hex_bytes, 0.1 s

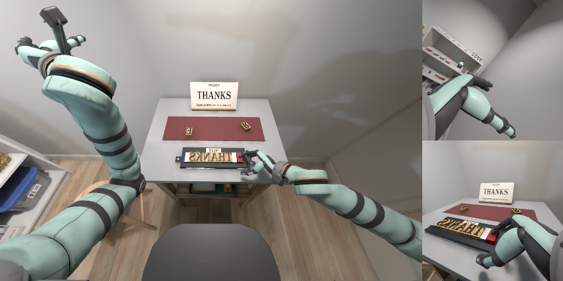R 113 462 210, -74 67 2, 1 -2 100, 34, tips 13 8 104, 12 71 106, 6 37 62. L -334 131 345, -21 3 98, 98 0 21, 81, tips 13 10 103, 18 -89 104, 3 -89 105. Base. Head 0 45. Camera 500, 0 83 56, 100 0 0

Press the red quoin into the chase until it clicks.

8278307E08008008009C0800800800800800800800800800800800800800800800000800800800800800800800800800800800800800800
